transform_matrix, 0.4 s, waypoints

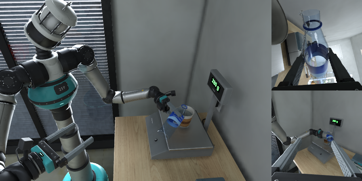R 407 -119 428, -5 100 -7, 100 4 -5, 80. L 537 319 253, 93 -36 -7, 1 -17 99, 54. Camera 812 -308 891, -54 61 -58, 75 66 0
right matrix: 0.047 0.998 -0.046 0.407 0.072 0.042 0.997 -0.119 0.996 -0.051 -0.069 0.428; gripper: 0.080
left matrix: 0.368 0.007 0.930 0.537 0.917 -0.167 -0.362 0.319 0.152 0.986 -0.068 0.253; gripper: 0.054

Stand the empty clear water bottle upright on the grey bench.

right matrix: 0.047 0.998 -0.045 0.406 0.072 0.042 0.997 -0.119 0.996 -0.050 -0.070 0.428
left matrix: 0.423 -0.082 0.903 0.479 0.729 -0.562 -0.392 0.311 0.539 0.823 -0.178 0.243; gripper: 0.049
